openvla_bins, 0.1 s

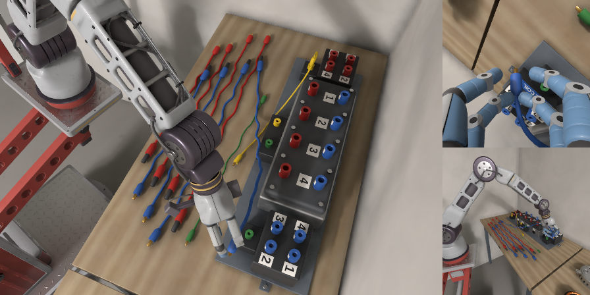R 14 185 716, 25 79 56, -22 -51 83, 33, tips 18 -25 147, 18 24 146, -18 10 144, -18 -10 144. Base. Camera 852, 1 -53 -85

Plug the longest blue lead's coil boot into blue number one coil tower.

137 127 126 136 139 131 68 128 128 128 128 128 128 128 128 128 128 128 128 128 128 128
